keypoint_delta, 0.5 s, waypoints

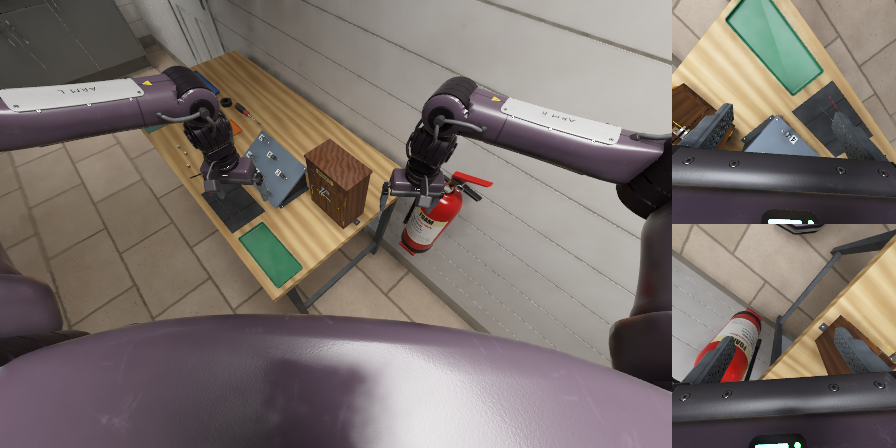R 184 526 355, 0 100 0, -100 0 6, 110. L -252 529 395, 0 100 0, -100 0 6, 110. Base. Camera 804, 0 87 50, 100 0 0

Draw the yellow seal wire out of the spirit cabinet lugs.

R502501500499499501499499501 L502500500499500501499501501 B494519480
